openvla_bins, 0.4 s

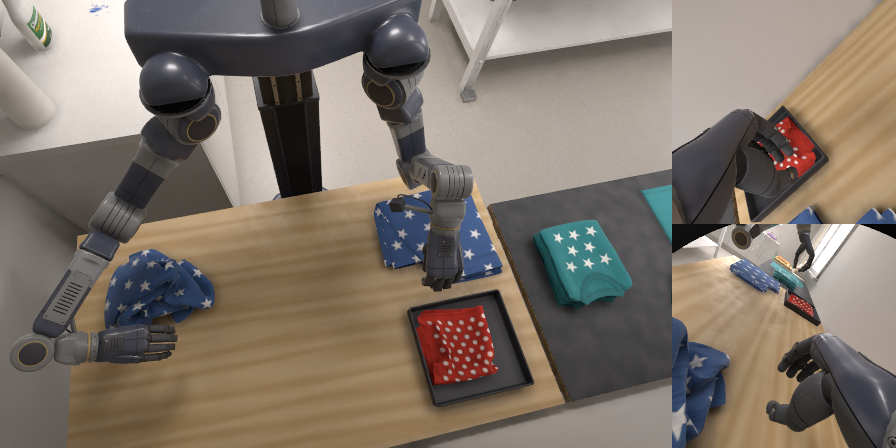R -406 258 910, 28 27 92, 95 -20 -23, 40, tips 15 20 124, 21 74 125, 4 74 125, -13 75 122, -28 77 110. L 207 113 894, -1 44 90, -1 -90 44, 13, tips 15 -33 125, 21 -61 125, 4 -61 125, -13 -62 122, -28 -63 109. Base. Camera 1852, 1 -40 -92

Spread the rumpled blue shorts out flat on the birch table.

126 119 174 137 136 97 106 128 128 128 128 128 128 128 128 128 128 128 128 128 128 128 128 128 128 128 128 128 36 128 128 128 128 128 128 128 128 128 128 128 128 128 128 128 128 128 128
